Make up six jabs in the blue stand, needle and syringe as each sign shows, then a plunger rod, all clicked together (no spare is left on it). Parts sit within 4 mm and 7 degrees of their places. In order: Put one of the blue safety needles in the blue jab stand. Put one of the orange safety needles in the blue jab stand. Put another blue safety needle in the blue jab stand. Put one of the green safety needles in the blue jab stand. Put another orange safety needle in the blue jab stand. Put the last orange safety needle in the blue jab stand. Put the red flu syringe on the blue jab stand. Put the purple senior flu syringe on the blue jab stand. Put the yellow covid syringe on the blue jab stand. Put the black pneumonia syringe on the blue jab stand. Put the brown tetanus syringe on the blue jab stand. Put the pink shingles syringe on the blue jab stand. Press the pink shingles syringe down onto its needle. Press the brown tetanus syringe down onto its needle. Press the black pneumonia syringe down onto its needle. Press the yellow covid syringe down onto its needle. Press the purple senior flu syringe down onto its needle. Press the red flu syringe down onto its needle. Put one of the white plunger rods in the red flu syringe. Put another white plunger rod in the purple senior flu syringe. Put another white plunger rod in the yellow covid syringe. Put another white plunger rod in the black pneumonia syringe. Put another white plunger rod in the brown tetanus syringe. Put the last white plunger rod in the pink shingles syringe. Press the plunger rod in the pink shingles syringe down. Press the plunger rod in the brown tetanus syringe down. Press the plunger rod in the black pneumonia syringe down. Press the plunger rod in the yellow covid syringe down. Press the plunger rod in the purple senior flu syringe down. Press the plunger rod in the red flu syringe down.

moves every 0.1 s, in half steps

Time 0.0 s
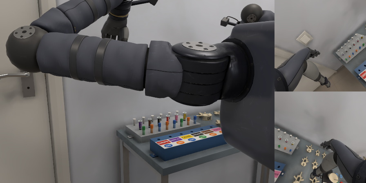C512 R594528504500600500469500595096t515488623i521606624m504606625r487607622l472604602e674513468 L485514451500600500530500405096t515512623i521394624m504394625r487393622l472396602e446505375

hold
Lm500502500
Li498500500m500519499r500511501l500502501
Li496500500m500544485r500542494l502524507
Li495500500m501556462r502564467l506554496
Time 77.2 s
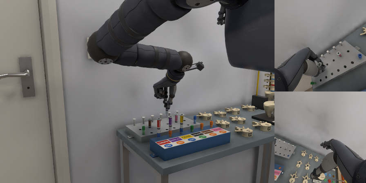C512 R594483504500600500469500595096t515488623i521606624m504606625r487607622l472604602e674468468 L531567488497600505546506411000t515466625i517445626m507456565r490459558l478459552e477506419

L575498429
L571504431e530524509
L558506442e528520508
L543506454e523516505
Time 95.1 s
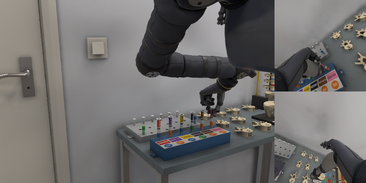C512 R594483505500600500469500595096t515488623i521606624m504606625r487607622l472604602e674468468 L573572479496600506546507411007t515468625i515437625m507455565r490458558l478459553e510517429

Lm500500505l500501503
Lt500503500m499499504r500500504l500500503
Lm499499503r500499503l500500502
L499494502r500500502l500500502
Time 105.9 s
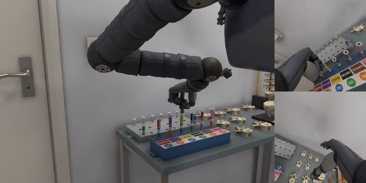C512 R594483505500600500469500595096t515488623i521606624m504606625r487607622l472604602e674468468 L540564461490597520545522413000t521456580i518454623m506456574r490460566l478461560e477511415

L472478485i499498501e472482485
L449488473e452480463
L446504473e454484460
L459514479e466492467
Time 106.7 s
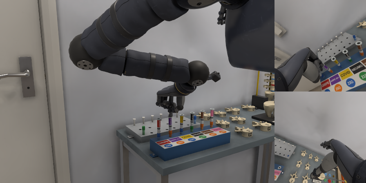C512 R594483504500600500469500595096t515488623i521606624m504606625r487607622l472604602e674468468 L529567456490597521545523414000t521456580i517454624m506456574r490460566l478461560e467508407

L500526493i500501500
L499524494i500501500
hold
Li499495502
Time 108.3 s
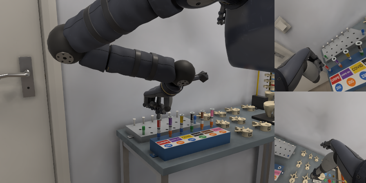C512 R594483505500600500469500595096t515488623i521606624m504606625r487607622l472604602e674468468 L517566450490597520545523413000t521456580i517452624m506456574r490460566l478461560e458503397

L501534494
L498530492i499497501
hold
hold
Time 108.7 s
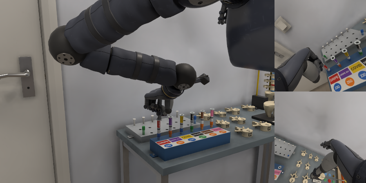C512 R594483504500600500470500595096t515488623i521606624m504606625r487607622l472604602e674468468 L518567449490597522545524414000t521456580i517453624m506456574r490460566l478461560e459504396

hold
L496508500i499497501
L496490500
L495478504
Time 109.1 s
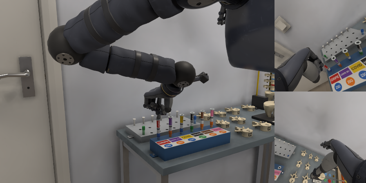C512 R594483505500600500470500595096t515488623i521606624m504606625r487607622l472604602e674468468 L517566449490597520545522413000t521456580i517450625m506456574r490460566l478461560e458503396

L497472505i500502499
L496476514497500498500i500502500
L491484525492500495500e493472507
L486488534489500495500
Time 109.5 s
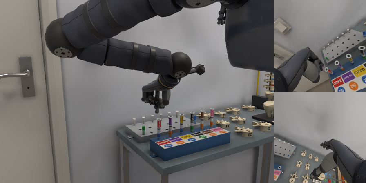C512 R594483504500600500469500595096t515488623i521606624m504606625r487607622l472604602e674468468 L516561453492598516545518413000t521456580i517452625m506456574r490460566l478461560e457499397

L484490533490500496500
L490496520495500497500
hold
hold
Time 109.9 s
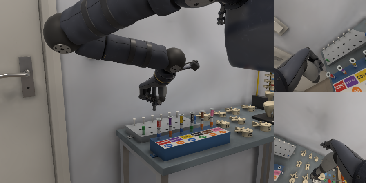C512 R594483505500600500469500595096t515488623i521606624m504606625r487607622l472604602e674468468 L514560457494599513545514412000t521456580i517452625m506456574r490460566l478461560e456496397

hold
hold
L500500500
hold
Li500499500
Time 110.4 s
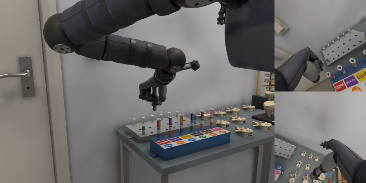C512 R594483505500600500469500595096t515488623i521606624m504606625r487607622l472604602e674468468 L514560456494599513546514412000t521456580i517452625m506456574r490460566l478461560e456496397

Lt499500511i498489503
Lt497512533i497469504
Lt495538543i498453501l501500500
Lt495551532i498455496
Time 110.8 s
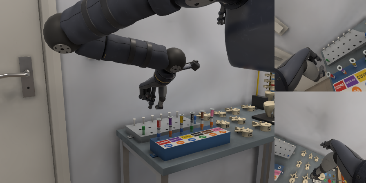C512 R594483505500600500470500595096t515488623i521606624m504606625r487607622l472604602e674468468 L514560456494599513545514412024t517476620i514417629m506456574r490460566l478461560e456496397

Lt497544512i501469495
Lt499525499
Li501494498
Lt500504499
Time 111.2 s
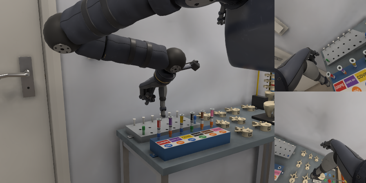C512 R594483504500600500470500595096t515488623i521606624m504606625r487607622l472604602e674468468 L514560456494599513545514412069t515511623i515397625m506456574r490460566l478461560e456496397

hold
L498500503t500494501i500506501
L492504516t500488501i500512501
L484506533t500487501i500511500
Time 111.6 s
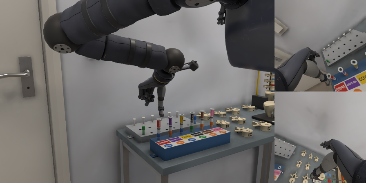C512 R594483504500600500469500595096t515488623i521606624m504606625r487607622l472604602e674468468 L513561458494599513546514412062t515507624i515404627m506456574r490460566l478461560e456496397

L480508547t500489501
L477508556i500507499e503490514
L474508561498500499500t500497498i500511500e506488518
L472508560497500498500t500493499i500512500e506488518
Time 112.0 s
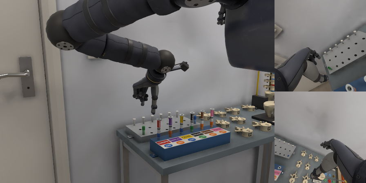C512 R594483505500600500470500595096t515488623i521606624m504606625r487607622l472604602e674468468 L508563471494599512546513412043t515495625i515418626m506456574r490460566l478461560e457495400

L473508559497500498500t500491499i500512500
L473508559497500498500t500489500i500512500
L475508560495500497500t500489500i500512500
L475510560495500497500t500490500i500505500
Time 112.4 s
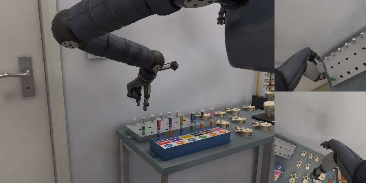C512 R594483504500600500470500595096t515488623i521606624m504606625r487607622l472604602e674468468 L502565484496600508546509412024t515483624i515432626m506456574r490460566l478461560e459493404

L473514559497500498500t500490500i500505500e516494527
L473518559497500498500t500494500i500501500
L476528553t500498500i500507499m500500499r500500499l501500499
L481542542498500499500t499497500i499501500m500500501l501500500
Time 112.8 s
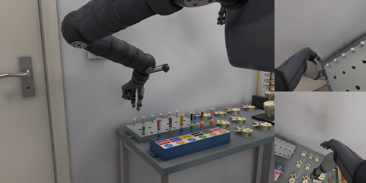C512 R594483505500600500469500595096t515488623i521606624m504606625r487607622l472604602e674468468 L497570496498600505546506411015t515476624i516436625m506456573r490460566l479461559e463494410

L486550529t500498499i500503499m501500500
L491548518t500499500i500498500m500500501
L497536508t500498500i500501500
L499520502t500495499i500505499m500500498r500499498l500500499
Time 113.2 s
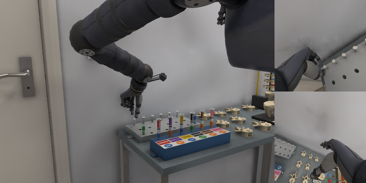C512 R594483505500600500469500595096t515488623i521606624m504606625r487607622l472604602e674468468 L495579499498600505546505411012t515473624i516436625m506456574r490460566l479461559e467499413

Lt500493499i500507499m500500497r500500497l500500497
Lt500499500i500498500m500500501r500500501l500500501
Lm500500502r500500502l500500501
Li499494501r500500502
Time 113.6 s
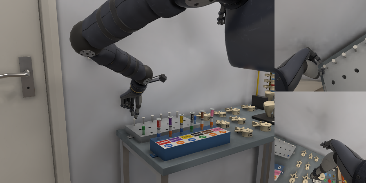C512 R594483504500600500469500595096t515488623i521606624m504606625r487607622l472604602e674468468 L495580499498600505546506411008t515470624i516437625m506456574r490460565l479461559e467500412

hold
hold
L501512498
L502524497e507506504
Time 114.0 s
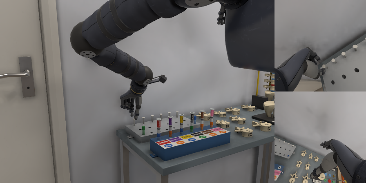C512 R594483504500600500470500595096t515488623i521606624m504606625r487607622l472604602e674468468 L495581499498600505546506411011t515471624i515435625m506456574r490460566l478461559e467500412

L502528497
L500526500t500496500i500504500
L500518500i501505500
L500508500t500496500i501505500
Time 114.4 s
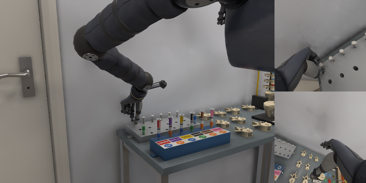C512 R594483505500600500469500595096t515488623i521606624m504606625r487607622l472604602e674468468 L495586499498600505546506411006t515468624i516438626m506456574r490460566l478461559e469502413

Lt500496500i501506500
Li500505500
Lt500497500i500505500
Lt500497500i501506500
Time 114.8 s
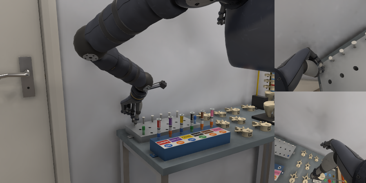C512 R594483504500600500469500595096t515488623i521606624m504606625r487607622l472604602e674468468 L495586499498600505546506411000t515465624i516444626m506456574r490460566l478461559e469502413

Lt500496500i501506500
Lt500499500i501503499
Lt500495498i501507497m500500498r500500498l501500499
Li501506497m500500497r500500497l501500497
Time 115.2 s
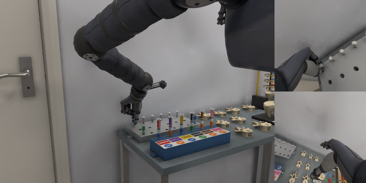C512 R594483505500600500470500595096t515488623i521606624m504606625r487607622l472604602e674468468 L495586499498600505546506411000t515466625i517447626m506456573r490460565l479461559e469502413

Lt501493498i500504498m500500497
Li500503498m500500497r500500497
Lt501493498i500503498m500500497r500500497l500499498
hold
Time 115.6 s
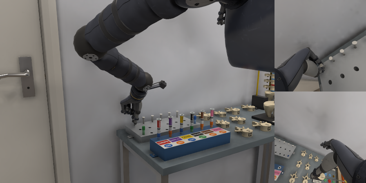C512 R594483505500600500470500595096t515488623i521606624m504606625r487607622l472604602e674468468 L495586499498600505546506411000t515466624i516447626m506456570r490460561l479461556e469502413

L502496497m500500497r500499498l500499498
L502486497
L502468497
L502442497i501503498m500500499r500499499l500499499
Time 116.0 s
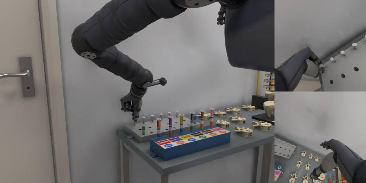C512 R594483505500600500469500595096t515488623i521606624m504606625r487607622l472604602e674468468 L495581499498600505546506411000t515467624i516448626m506456567r490459560l479460554e468501413

L502422497e477458495
L505410492e474450493
L512406481e474452489
L521412463e472458480
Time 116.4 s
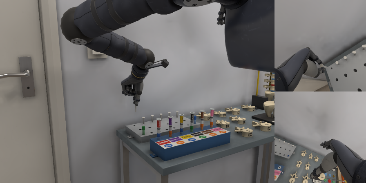C512 R594483505500600500469500595096t515488623i521606624m504606625r487607622l472604602e674468468 L497562496498600506546506411000t515467624i517448626m506456567r490459559l478459554e463491410

L531424446e477464481
L542450429t502493498i500502498
L548472419
L551490414
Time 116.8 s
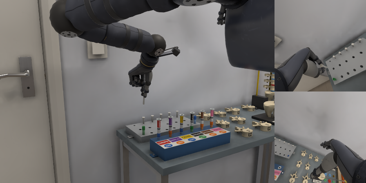C512 R594483504500600500469500595096t515488623i521606624m504606625r487607622l472604602e674468468 L506552480498600506546506411000t515467624i517448626m506456567r490459559l478459554e458487405

L552498412e496506491
L551504414
L548506419
L541508431
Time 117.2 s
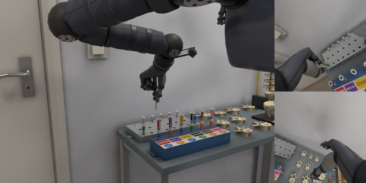C512 R594483504500600500470500595096t515488623i521606624m504606625r487607622l472604602e674468468 L516553464498600506546506411000t516467624i517448626m506456567r490459559l478459554e457490403

L529506450
L519504469
L511502483
L504502493
